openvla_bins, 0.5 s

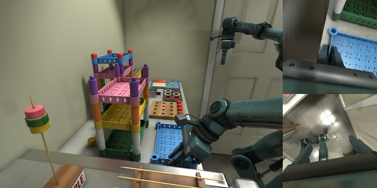R 499 -202 900, 2 93 36, 48 -33 82, 110. L 98 203 456, -55 73 39, 18 -36 92, 16. Base. Camera 379, -2 -93 -36

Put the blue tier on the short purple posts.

128 128 128 128 128 128 255 128 130 129 128 128 128 1 128 128 128
